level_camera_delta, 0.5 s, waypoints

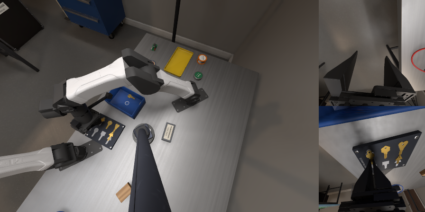R -288 588 148, -8 95 -30, 89 -6 -44, 6. L -665 512 -138, 0 100 6, 61 5 -79, 75. Camera 619, 0 93 36, 100 0 0

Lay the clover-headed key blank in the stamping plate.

R498502498500499500495 L499500501500500500500
